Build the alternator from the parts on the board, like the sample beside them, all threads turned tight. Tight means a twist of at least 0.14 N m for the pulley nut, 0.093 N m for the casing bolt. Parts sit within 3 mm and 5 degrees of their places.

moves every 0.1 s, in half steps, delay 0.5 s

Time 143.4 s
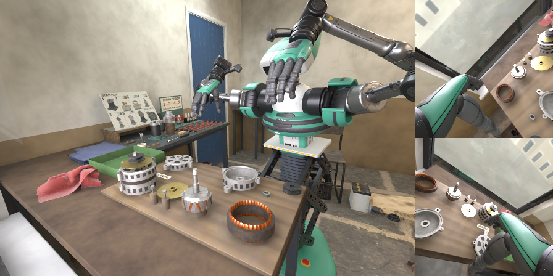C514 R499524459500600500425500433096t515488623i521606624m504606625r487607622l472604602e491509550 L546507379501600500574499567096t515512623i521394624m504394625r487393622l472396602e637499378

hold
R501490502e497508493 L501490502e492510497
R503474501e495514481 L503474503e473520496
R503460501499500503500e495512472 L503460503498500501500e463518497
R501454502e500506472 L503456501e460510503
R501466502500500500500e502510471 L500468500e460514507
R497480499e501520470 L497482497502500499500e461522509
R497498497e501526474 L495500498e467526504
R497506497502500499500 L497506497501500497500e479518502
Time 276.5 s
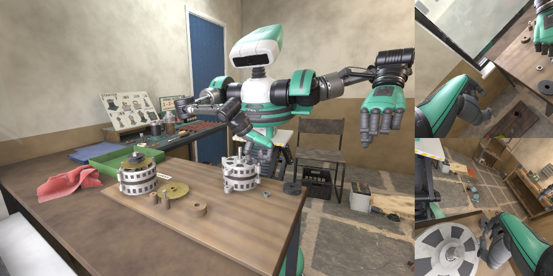C514 R539565407498600500600502495001t517534606i519557608m507543570r490541562l479540556e472520476 L597537371501600500573499568019t515477624i515429625m506456574r490460566l479461560e674490447

R501502504501608502500i502489494m500501498r499501498
R501502504501608502500t501510495m500501498r499501498l500501498
R501502504501610502500t501509495m500501498r500501498
R501502502501612502500m500500498r500501498
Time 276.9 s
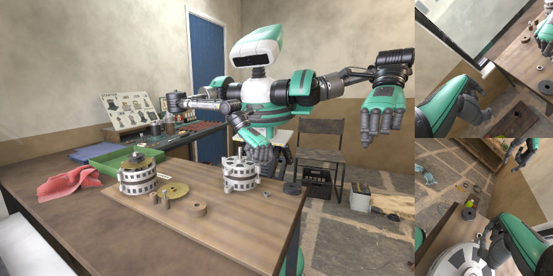C514 R538565407498600501567502425001t517535606i518558608m507544568r490542560l479540555e463513483 L597537371501600500573499568019t515477624i515429625m506456574r490460566l479461560e674490447

R503502501501612504500
R503502501501598504500i501490494m500500499
R503500501501560504500t501508496l500501499
hold
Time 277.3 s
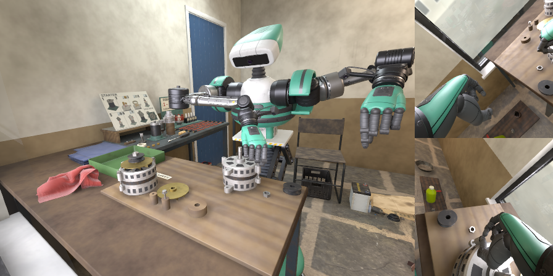C514 R538565407500600502497502400001t518535606i519558608m507545565r490542558l478541553e467510479 L597537371501600500573499568019t515477624i515429625m506456574r490460566l479461560e674490447

Rt501508496i502491495
R500500500500500500500
hold
Rt500507496i500492495
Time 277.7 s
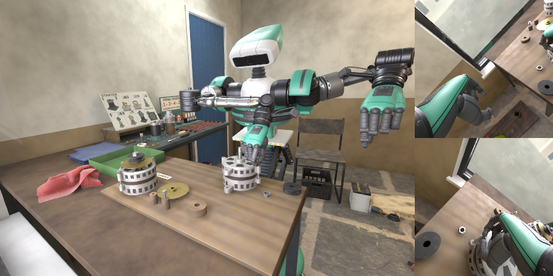C514 R538565408501600501429502429001t518535606i519557608m507545563r490543556l478541552e481513469 L597536371501600500573499568019t515477624i515429625m506456574r490460566l479461560e674490447

R502502499t500505498i500494497e502490499
Rt500501499i500499499
Rt501499500i501501500
Rt501498500i501502500
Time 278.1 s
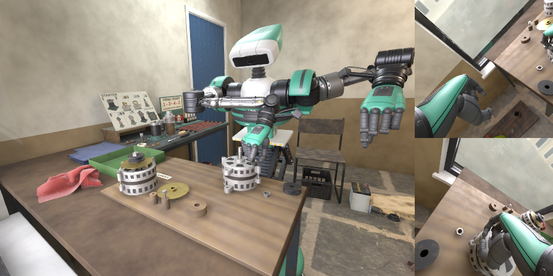C514 R538565408500600501423501437001t518535606i520557608m507545563r490543556l478542551e484514467 L597536371501600500573499568019t515477624i515429625m506456574r490460566l479461560e674490447

Rt500497500i500502500
Rt500497500i500503500
R500498500i499505500m500499502r500499502l500499501
Ri499504500m500499506r500498503l500499502
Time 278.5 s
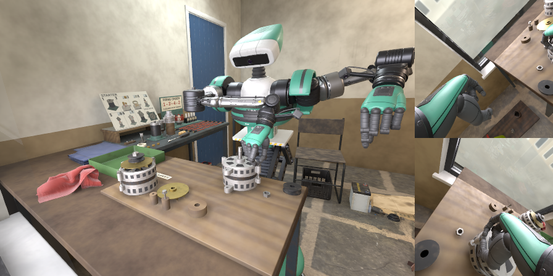C514 R538565408500600501423501437001t517534606i520557608m507545563r490543556l478542551e484512467 L597536371501600500573499568019t515477624i515429625m506456574r490460566l479461560e674490447

Ri498502500r500497504l501498505
Rm500500506r500499506l501499503
R500500500500488500500m500500505r500500504l501499505
R500500500500448500500m500500504r500500504
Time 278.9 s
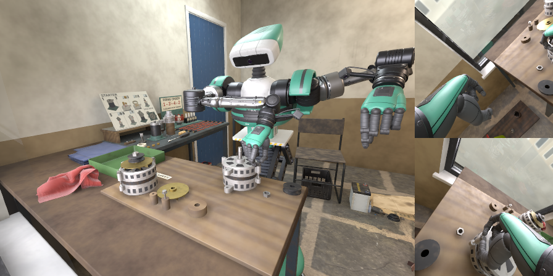C514 R538565408500600502423501437006t518531606i520559608m507545563r490543556l478542551e484512467 L597537371501600500573499568019t515477624i515429625m506456574r490460566l479461560e674490447

R498498501498410501500l501499503
R498498501497392499500m500500501r500500502l500500502e422488552
R500498500497390499500l500500501
R503498501499390498500r500500501l500500501
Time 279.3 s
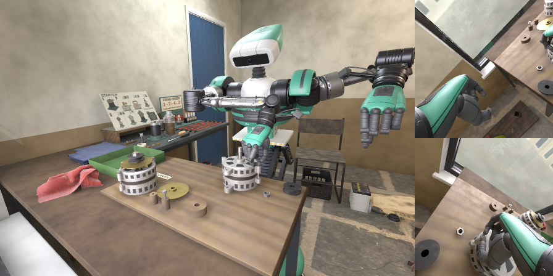C514 R538565408500600502423501437008t518531606i518563608m507544570r490540561l478540555e484512467 L597537371501600500573499568019t515477624i515429625m506456574r490460566l479461560e674490447

R503498501499392498500e451504545
R500498500497398499500
R499498498497404497500e480498521
R501498497499408496500
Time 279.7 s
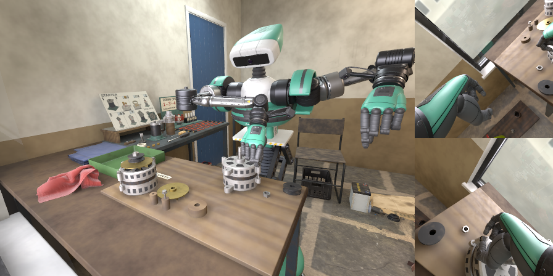C514 R538565407499600502464501407008t518531606i518563608m507544573r490540565l479539559e473511474 L597537371501600500573499568019t515477624i515429625m506456574r490460566l479461560e674490447

R501498497499408498500
R501500497499404498500
R501500497497398499500
R502500499497392499500
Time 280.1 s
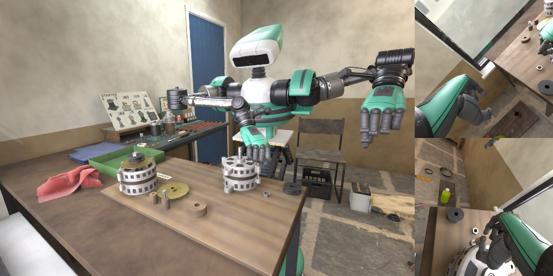C514 R538565407497600501538502407008t518531606i518563608m507544574r490540566l479539560e463511483 L597537371501600500573499568019t515477624i515429625m506456574r490460566l479461560e674490447

R502500499498390501500e572514444
R502500499498390501500
R500500500498388501500e598480438
R501500502500408500500
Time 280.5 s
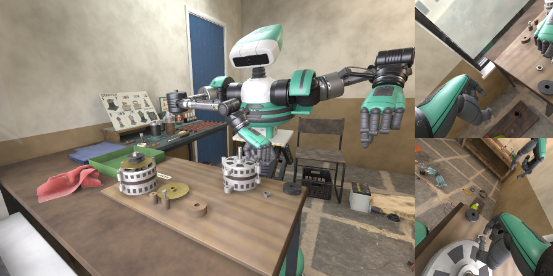C514 R538565407498600500587502450008t518531606i518563608m507544574r490540566l479539560e464516482 L597536371501600500573499568019t515477624i515429625m506456574r490460566l479461560e674490447

R501498502501450502500
hold
R496500501499498503500
hold
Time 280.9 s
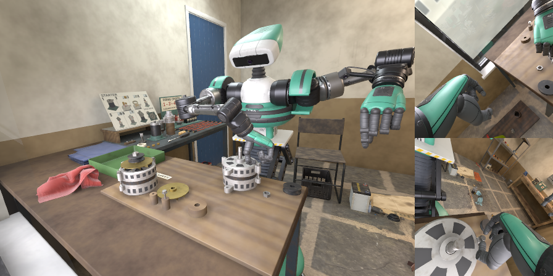C514 R539565407500600498597501525008t518531606i518563608m507544574r490540566l479539560e478520471 L597537371501600500573499568019t515477624i515429625m506456574r490460566l479461560e674490447

hold
Rt499505501i500495500
R502502499501502502500
Rt500504500i501495499
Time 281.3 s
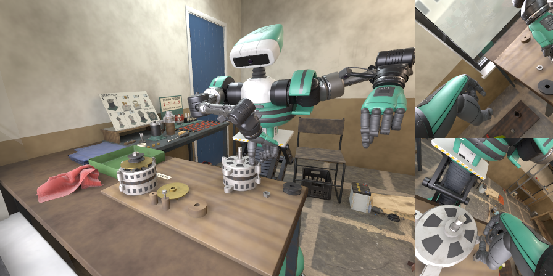C514 R539565407501600499578500562008t518531606i518563608m507544574r490540566l479539560e490517465 L598537371501600500573499568019t515477624i515429625m506456574r490460566l479461560e674490447

R500502500i500497500
Rt501499498i501497498
Rt501501498i501495497m500500499r500500498l500500499
R500500500500520500500t500503498i501494497m500500498r500500497l500500498
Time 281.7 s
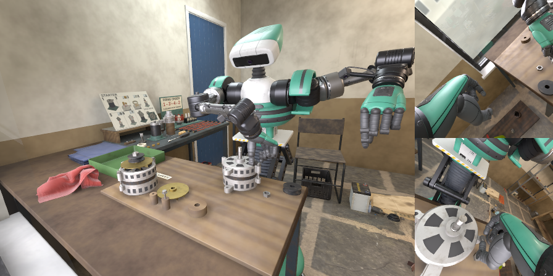C514 R539565407500600499578501562006t518532606i518562608m507544574r490540566l479539560e489517465 L597537371501600500573499568019t515477624i515429625m506456574r490460566l479461560e674490447

R497500499500560500500t500504499m500500497l500500497
R496500500502594499500t500505498i501493497r500501498
R496500500502610499500t500506498m500500498r500501498
R496500501502612499500i502492496m500500498l501501499
R496500501499612498500t501507497i502491496r500500498l501501498
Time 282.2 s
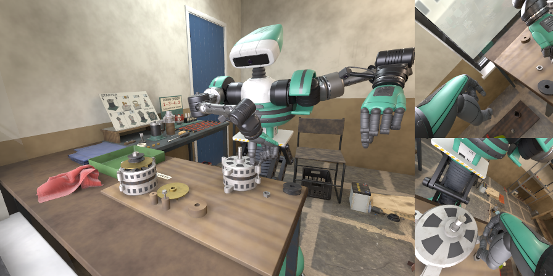C514 R539565407499600499579501561001t518535605i519558608m507544573r490540565l478539559e490517465 L598537371501600500573499568019t515477624i515429625m506456574r490460566l479461560e674490447

R499500503499610498500i502491495m500500498
R500500504502610499500t501508496i501490495r500500498
R500500506502610499500t501509495i501490494m500500498l500500499
R500500506500610500500i501489494m500500498r500501498l500501498
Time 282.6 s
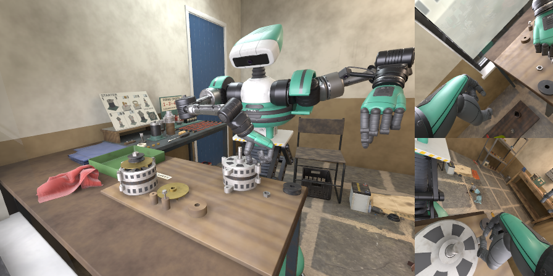C514 R539566407498600500600502500001t518535606i518558608m507544570r490541562l478539557e475520473 L597537371501600500573499568019t515477624i515429625m506456574r490460566l479461560e674490447

R500500506500608500500t501510495m500500497r500501498
R501500504501608502500i502488493r500501498l500501498
R501500504501610502500m500501498r500501498
R501502504501612502500t501509495i502489493m500501498
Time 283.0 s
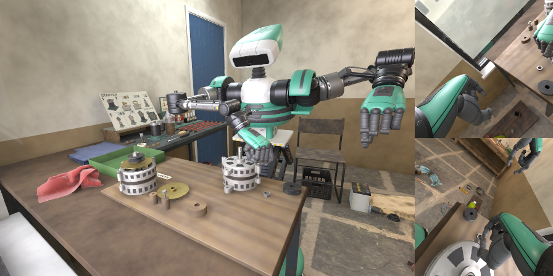C514 R538566407498600502571502430001t518535606i519557608m507544568r490541560l479540555e463515483 L597537371501600500573499568019t515477624i515429625m506456574r490460566l479461560e674490447

R501502502501612502500i502489494l500500499
R501500502501610502500t501508496i502490494r499500499
R501500502501590502500
R500500500501550502500
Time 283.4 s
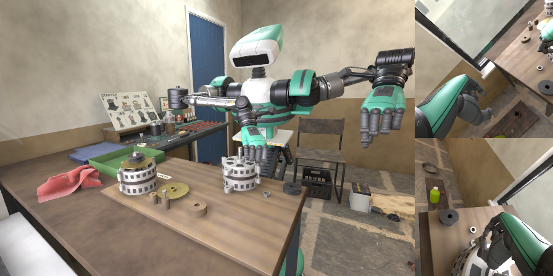C514 R538565407500600502502502400001t517535606i518558608m507544565r490542558l478541552e465510481 L597537371501600500573499568019t515477624i515429625m506456574r490460566l479461560e674490447

R502500499501518502500
hold
hold
Rt501504498i501495497e502490499
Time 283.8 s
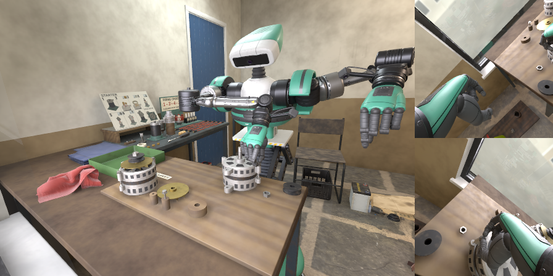C514 R538565408501600501432501427001t517535606i518557608m507545563r490543556l478542551e478512470 L597537371501600500573499568019t515477624i515429625m506456574r490460566l479461560e674490447

Rt500501500i500499500
Rt500499500i500501500
Rt500498500i500502500
Rt500497501i500503500
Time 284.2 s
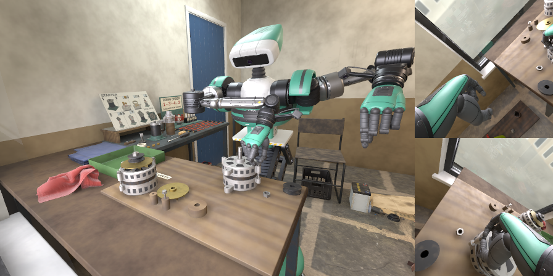C514 R538565408501600500422501437001t517535606i518557608m507545563r489543556l478542551e484514468 L597536371501600500573499568019t515477624i515429625m506456574r490460566l479461560e674490447

Rt500497500i499503500
Ri499504500m500499505r500499502l501498502
Rm500498507r500498506l501497503
Rm500499507r500500505l501499505
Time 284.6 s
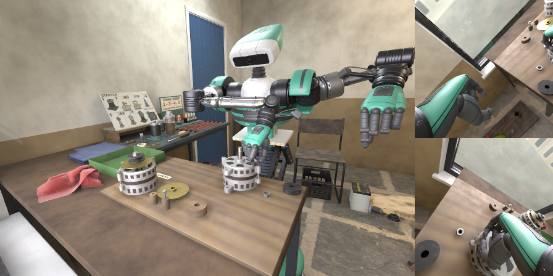C514 R538565408501600501422501437002t517534606i518558608m507545563r489543556l478542551e484513467 L597537371501600500573499568019t515477624i515429625m506456574r490460566l479461560e674490447

Rm499500506r500500503l500500504
R498500501500480500500i500500499r500500502l500499503
R500500500500440500500r500500502l501499503
R500498500499406498500m500500501r500500502l501500502e429486543
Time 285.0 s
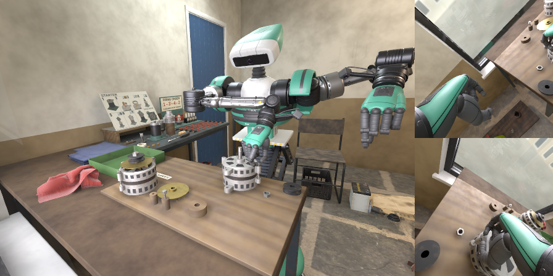C514 R538565408501600501422501437007t517531606i518562608m507544566r490542558l478540552e484513467 L597537371501600500573499568019t515477624i515429625m506456574r490460566l479461560e674490447

R498498501499392498500m500500501r500500502
R499498503499388498500l500501501
R503498501497388499500r500499501l500500501e438500555
R502498499497392499500r500499501
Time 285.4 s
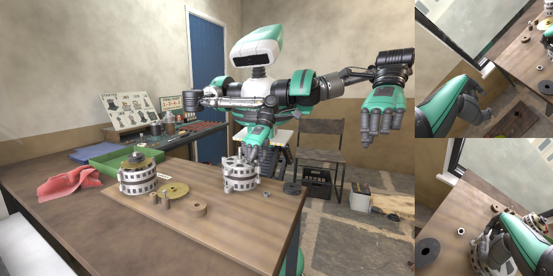C514 R538565407500600501429501430008t517531606i518563608m506543573r490541563l478539557e483513468 L598537371501600500573499568019t515477624i515429625m506456574r490460566l479461560e674490447

R502498499497400499500e472498528
R501498497499406496500
R499498498499408498500
R499500498499408498500
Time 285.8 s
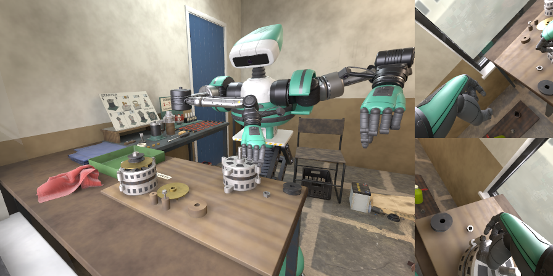C514 R538565407499600502497502400008t517531606i518563608m506543574r490541565l479539559e469511477 L597537371501600500573499568019t515477624i515429625m506456574r490460566l479461560e674490447

R501500497499404498500
R503500497499396498500e545532461
R502500499497390499500
R502500499497390499500
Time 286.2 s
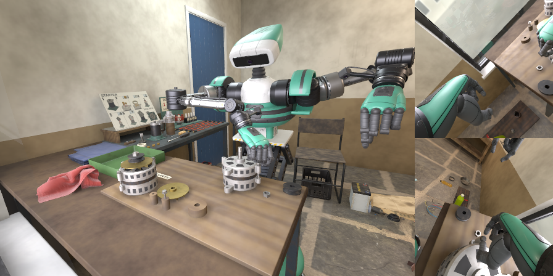C514 R538565407498600501562502422008t517531606i518563608m506543574r490540566l479539560e462511484 L597537371501600500573499568019t515477624i515429625m506456574r490460566l479461560e674490447

R503500501498390501500e590498439
R503500501498390501500e602478437
R501498502500416500500
R501500502501458502500
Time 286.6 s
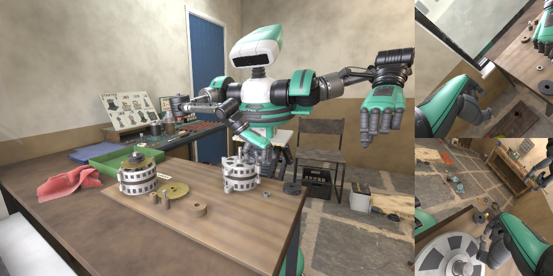C514 R538565407498600500598502480008t517531606i518563608m506543574r490540566l479539560e467518479 L597536371501600500573499568019t515477624i515429625m506456574r490460566l479461560e674490447

R498500501
hold
hold
hold
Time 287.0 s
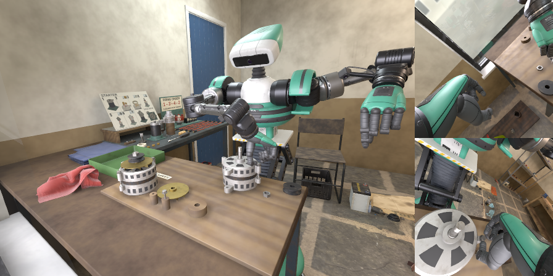C514 R539565407500600499584500554008t517531606i518563608m506543574r490540566l479539560e484518468 L597537371501600500573499568019t515477624i515429625m506456574r490460566l479461560e674490447

Rt500503500i500497500
Rt501504500i501495500
R500500500
Rt500503500i500496500
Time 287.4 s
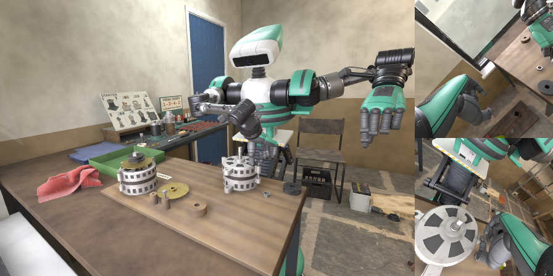C514 R539565407500600499578501562008t517531606i518563608m506543574r490540566l479539560e490517465 L597537371501600500573499568019t515477624i515429625m506456574r490460566l479461560e674490447

Ri500499500
hold
R500500500500510500500t500498500i500499499
R500500500500548500500t501501499i501495498m500500499r500500499l500500499
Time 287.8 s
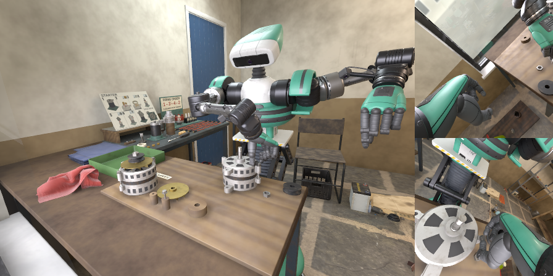C514 R539565407499600499578501562003t518533606i518560608m506543574r490540566l479539560e490517465 L598537371501600500573499568019t515477624i515429625m506456574r490460566l479461560e674490447

R500500500500586500500m500500498r500500498l500501498
R496500501500606500500
R496500501499612498500t500503498i500496498m500500498r500500498
R497500503501612497500t500505498i500495498l501500499
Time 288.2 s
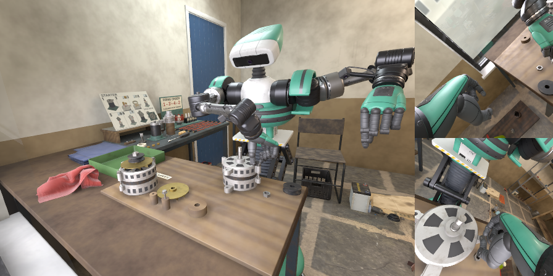C514 R539565407499600499579501562001t517535606i518559608m506543574r490540566l479539560e490517465 L597537371501600500573499568019t515477624i515429625m506456574r490460566l479461560e674490447

R499500503501612497500i501494498m500501498r500501498l501500498
R500500504502610499500t501506498i501493497
R500500504500610500500t501507497m500500498
R500500506500610500500i502492496r500500499l500500499
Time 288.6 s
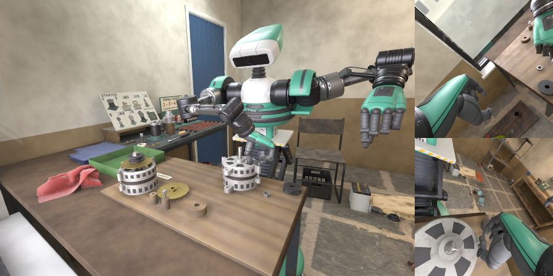C514 R539566407498600500600502507001t518534606i519558608m506543572r490540564l478540558e477520472 L597537371501600500573499568019t515477624i515429625m506456574r490460566l479461560e674490447

R502500506500610500500t502508496m500500498r500500498
R501500504503608501500i502491495l500501498
R501502504501608502500t502509495i501490494m500500498r500501498
R503502503501610502500m500500498
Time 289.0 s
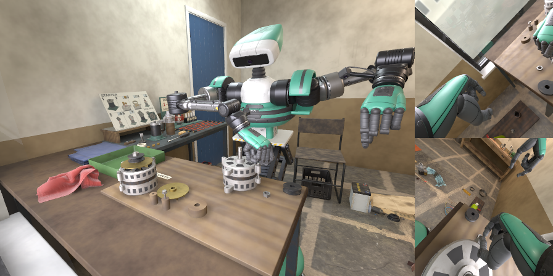C514 R538566407498600501575502434001t517534606i518558608m506544570r490541562l479540556e464516482 L597537371501600500573499568019t515477624i515429625m506456574r490460566l479461560e674490447

R503500503501612502500t502510495i502489494r500501498l500500499
R503500501501612502500m500501498l500500498
R503500501501602504500t502511494i502488493
R503500501501564502500t502512493m500501498r500501499l500501499
